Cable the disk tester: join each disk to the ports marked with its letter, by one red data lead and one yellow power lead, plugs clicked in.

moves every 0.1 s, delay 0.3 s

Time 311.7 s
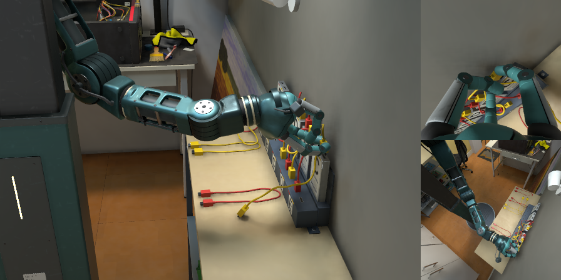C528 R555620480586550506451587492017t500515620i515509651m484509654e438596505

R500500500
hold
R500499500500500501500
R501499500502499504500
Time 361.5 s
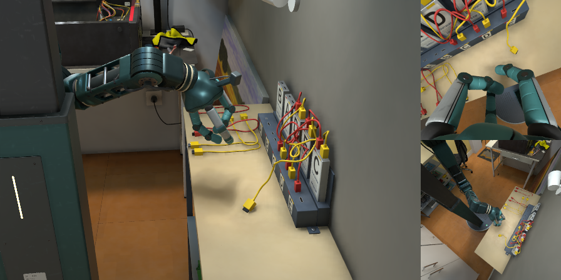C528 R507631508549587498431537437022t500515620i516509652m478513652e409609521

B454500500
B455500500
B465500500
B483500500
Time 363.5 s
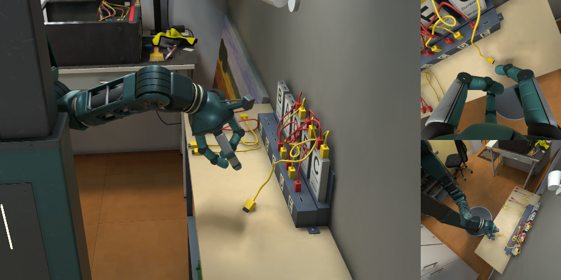C528 R511635485543590500430533437022t500515619i516509652m478513652e414608497

R514530505503498514500
R513523506503498513500
R510515506502499509500
R505509504501499506500
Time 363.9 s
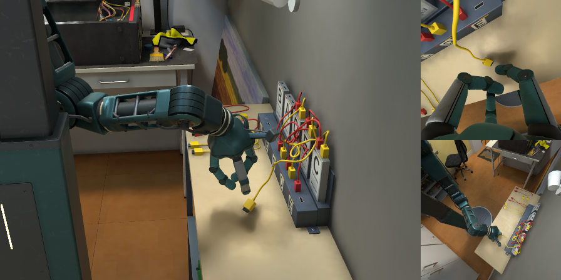C528 R516650484523597505425521437022t500515620i516509652m478513652e426605493

R501504502
hold
hold
hold
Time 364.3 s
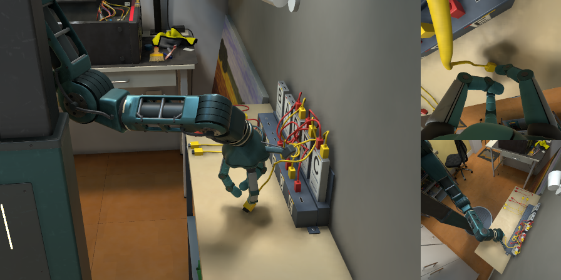C528 R519656486510599508425513436022t500515619i516509652m478513652e436600491

Ri506504500
hold
hold
hold
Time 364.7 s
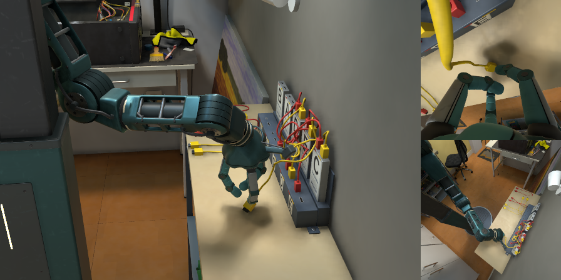C528 R519656487511599508425513436022t500515620i516509652m478513652e437600491

hold
hold
hold
hold
hold
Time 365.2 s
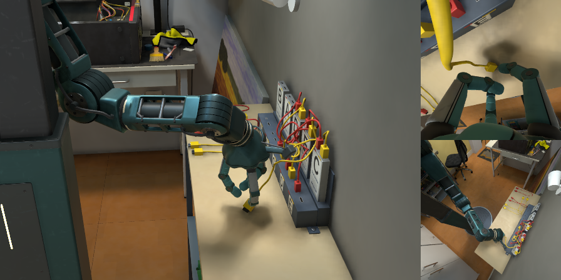C528 R519656487511599508425513436027t500515619i522513652m478513652e437600491

R504505503
R507510506500500501500
R507510507
R506507505
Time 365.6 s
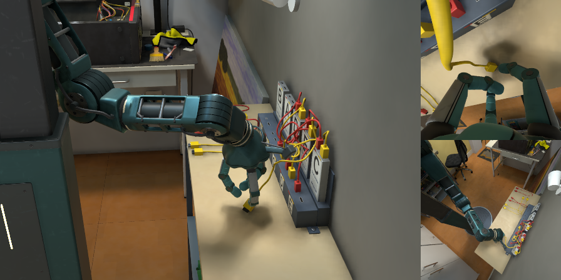C528 R519656487511599508425513436027t500515620i522513652m478513652e437600491

R503505503
R502503502
R501502501
hold
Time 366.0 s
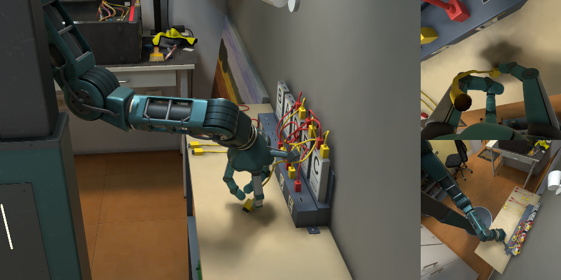C528 R522660489510599508425513436027t500515619i522513652m478513652e439599491

hold
hold
Ri486492498m514492498
Ri479488490m521488490
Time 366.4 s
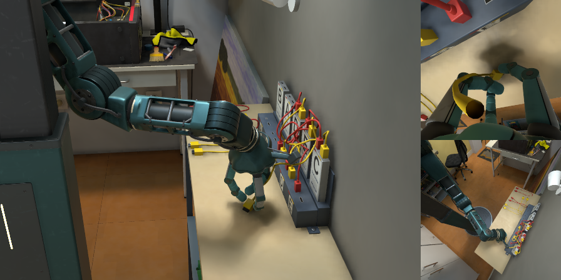C528 R522661489510599508425513436027t500515620i522513652m478513652e440598492

Ri479488489m521488488
Ri478487486m522487486
Ri478487486m522487486
hold
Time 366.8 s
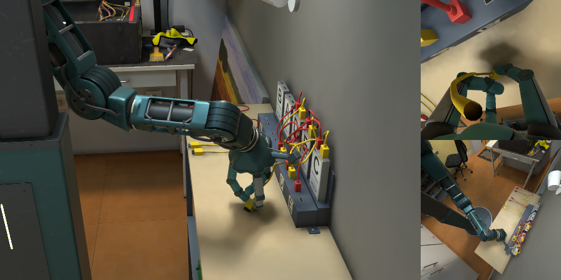C528 R522661489510599508425513436017t500515619i516509651m485509652e440598492

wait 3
R500497500
R500493499501501498500
R500488498504502493500
R501484497506503488500
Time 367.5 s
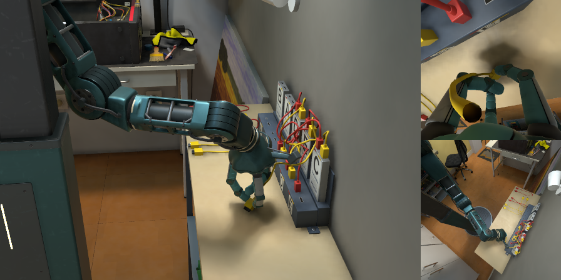C528 R522661489510599508425513436017t500515619i515509651m485509651e440598492

R504481496508504485500
R507480495508505484500
R510481494509506484500
R512483493509506485500
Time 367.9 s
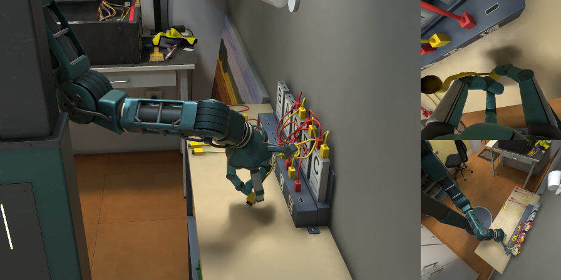C528 R523655489522597513425526439017t500515620i515509651m485509651e436601491

R514486492508507485500
R515488492508509485500
R516490492508510485500
R517492492507510486500
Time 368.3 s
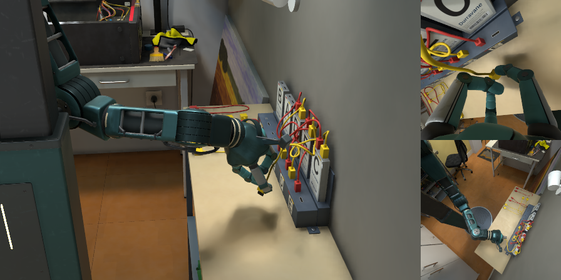C528 R528647486545587522429549450017t500515619i515509651m485509651e429603491

R518495493507511486500
R519498494507512487500
R518502494506513488500
R517505496506513488500
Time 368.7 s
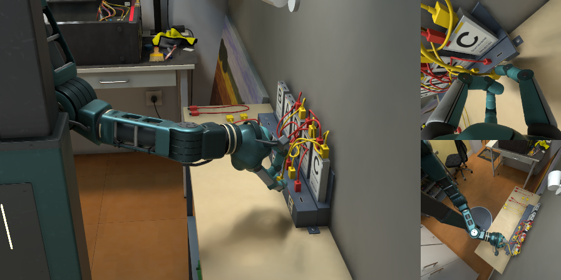C528 R536643483565573523435568466017t500515620i515509651m485509651e427604491

R512508498506513488500
R507509498506514490500
R504507499504511493500
R502505499502506496500
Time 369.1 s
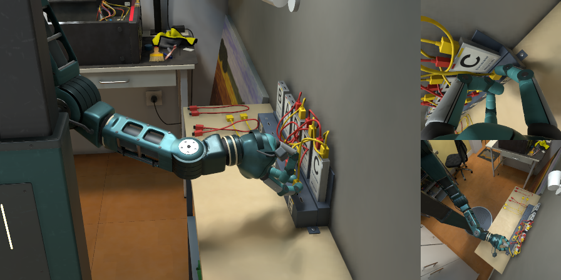C528 R543644480580558515444581485017t500515619i515509651m485509651e429604491

R501501500501503498500
R500500500
hold
hold
